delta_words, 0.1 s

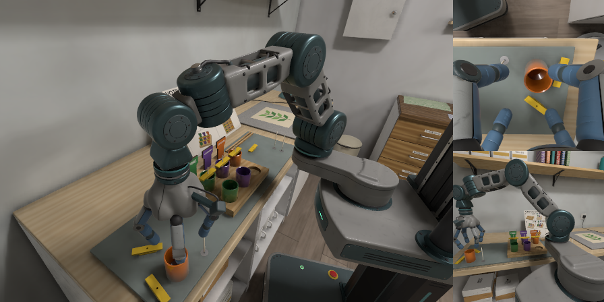R -82 396 307, 0 100 1, -98 1 -21, 80, tips 0 -49 158, 49 0 157, 0 50 157, -49 0 157. Camera 520, 2 52 86, 100 -5 0

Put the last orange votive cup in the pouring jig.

R left 7 down 17 near 15 tipnear 1 open 1t500500500i500500500m500501500r499500500
